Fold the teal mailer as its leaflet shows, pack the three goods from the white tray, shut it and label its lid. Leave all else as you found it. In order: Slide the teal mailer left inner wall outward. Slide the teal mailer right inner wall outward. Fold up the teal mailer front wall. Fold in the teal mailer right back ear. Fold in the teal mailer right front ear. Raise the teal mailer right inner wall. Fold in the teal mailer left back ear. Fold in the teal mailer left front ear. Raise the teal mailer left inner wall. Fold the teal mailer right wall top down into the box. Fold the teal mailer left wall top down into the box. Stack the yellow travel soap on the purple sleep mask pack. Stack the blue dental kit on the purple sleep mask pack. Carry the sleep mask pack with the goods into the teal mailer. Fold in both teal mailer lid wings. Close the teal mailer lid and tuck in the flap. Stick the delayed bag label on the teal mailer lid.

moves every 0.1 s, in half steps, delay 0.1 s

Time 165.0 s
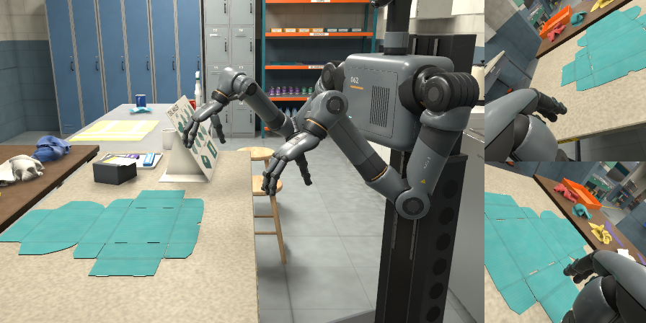C517 R469587600501600500407501462096t517487622i529606624m506607625r482607621e551590652 L526591510500600499593501538096t517513622i529394623m506393625r482393621e611607521

hold
R500496500 L500496500
R500484500e500484500 L500484500e500484500
R500468500e502466501 L500468500e503466500
R500456500e500456500 L500456500e500456500
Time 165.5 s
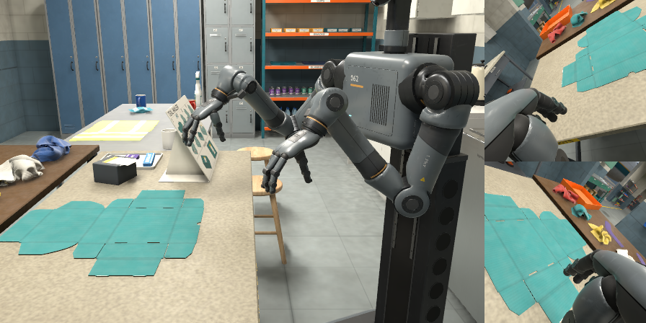C517 R469583600500600500407501462096t517487622i529606624m506607625r482607621e550587652 L526587510500600499593501538096t517513622i529394623m506393625r482393621e611603521

R502448501e496456499 L503448500e492456501
R500448500e494458498 L500450500e492458501
R500458500e498460499 L500460500e498460499
R501462498e502460501 L500462500e500460500
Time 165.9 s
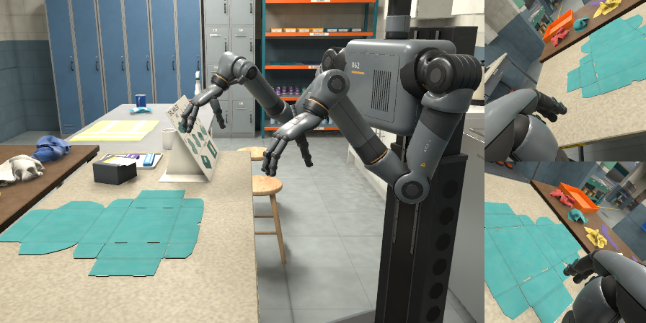C517 R469572600501600500407501462096t517487622i529606624m506607625r482607621e550577652 L526577510500600499593501538096t517513622i529394623m506393625r482393621e609594521

R501462498e502460501 L500460500e500460500
R500460500e500460500 L500460500e500460500
R500462500e500460500 L501462498e503460500
R500468500e504462501 L500468500e508462499
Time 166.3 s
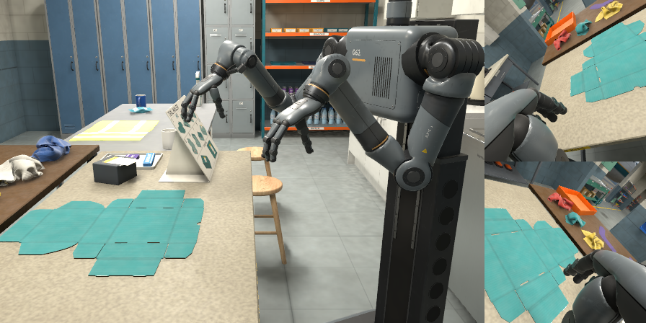C517 R469563600501600500407501462096t517487622i529606624m506607625r482607621e550568652 L526568510500600499593501538096t517513622i529394623m506393625r482393621e609585521

R500482500e509472502 L500482500e513470500
hold
hold
hold
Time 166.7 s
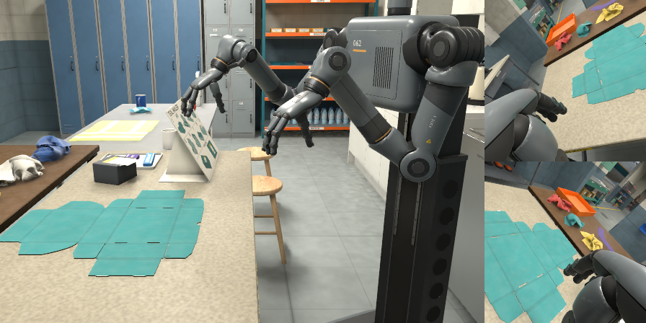C517 R469561600501600500407501462096t517487622i529606623m506607625r482607621e551565652 L527566510500600499593501538096t517513622i529394623m506393625r482393621e611581521

hold
hold
Le497502490
Le498502473
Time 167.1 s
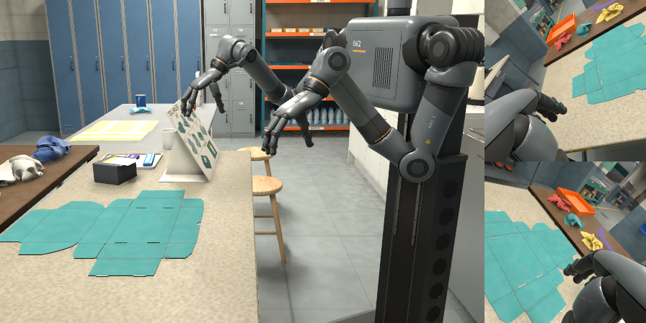C517 R469561600501600500407501462096t517487622i529606623m506607625r482607621e551565652 L526566510500600499593501538096t517513622i529394623m506393625r482393621e611581521

L500498500
hold
hold
hold
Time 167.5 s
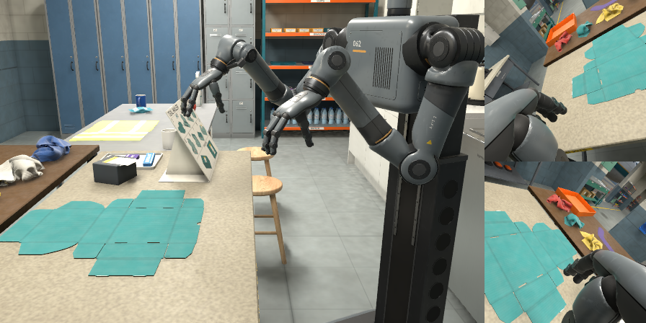C517 R469561600501600500407501462096t517487622i529606623m506607625r482607621e551565652 L526566510500600499593501538096t517513622i529394623m506393625r482393621e611581518

B500500503
B500500513
B500500530
R501498496 L501500496 B500500546
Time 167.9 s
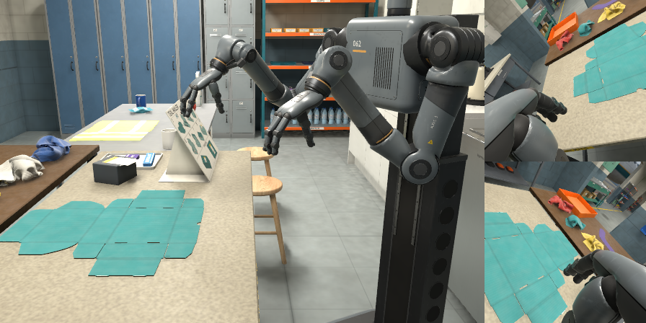C517 R468561595501600500409500459096t517487622i529606623m506607625r482607621e548565650 L529565507500600499591501541096t517513622i529394623m506393625r482393621e613581518

B500500558
B500500565
R500500497 B500500569
B500500569
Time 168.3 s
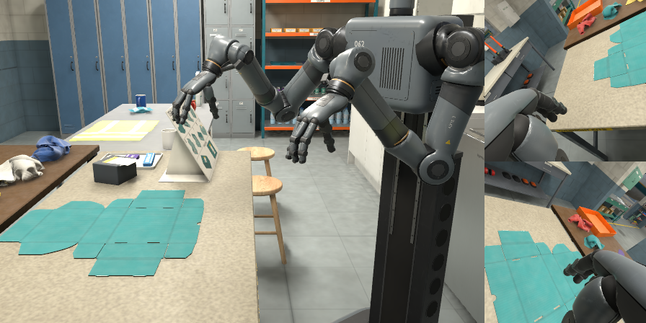C517 R466561565501600500418501442096t517487622i529606623m506607625r482607621e534565634 L542566490500600499582501558096t517513622i529394623m506393625r482393621e623581518

L502500501 B500500566
B500500557
B500500545
B500500531
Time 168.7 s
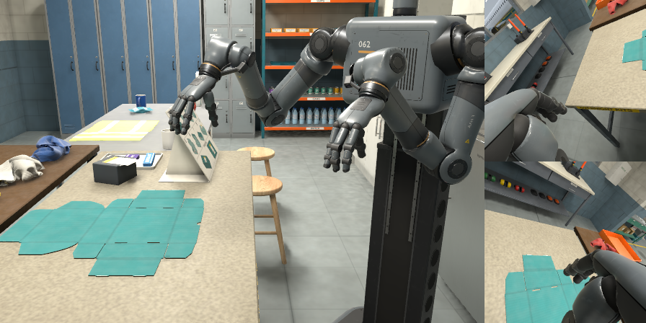C517 R469561540500600501429501429096t517487622i529606623m506607625r482607621e525565621 L557566479500600499571501571096t517513622i529394623m506393625r482393621e631581519

R499500504 L498498503 B500500516
R500500507 B504500504
B514500498
B527500498
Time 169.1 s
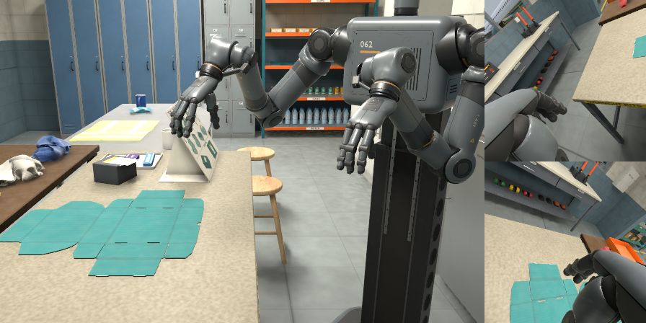C517 R469561533500600500432500427096t517487622i529606623m506607625r482607621e521565614 L560565476500600499568501574096t517513622i529394623m506393625r482393621e632581518

B540500499
B550500499
B557500499
B560500499
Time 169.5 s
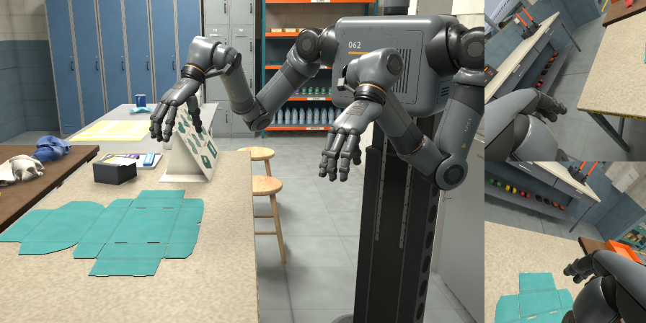C517 R457561520500600500432500427096t517487622i529606623m506607625r482607621e511565604 L547566462500600499568501573096t517513622i529394623m506393625r482393621e622581507

B561500500
B557500500
B551500500
B542500499
